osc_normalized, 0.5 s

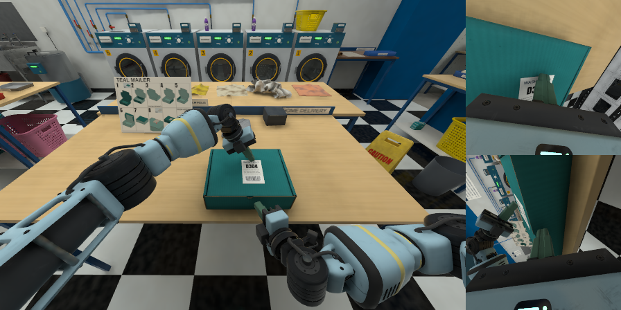R 441 -80 72, 89 28 -37, -36 -10 -93, 0. L 633 -73 100, -1 -52 -85, -1 -85 52, 0. Base. Head 0 42. Camera 190 0 514, 74 0 -67, 0 -100 0

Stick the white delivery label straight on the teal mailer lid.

[0.023, 0.004, -0.015, -0.003, -0.002, 0.007, 1.00, 0.003, -0.002, 0.000, 0.000, 0.000, 0.000, 1.00, 0.000, 0.000, 0.000, 0.000, 0.000]
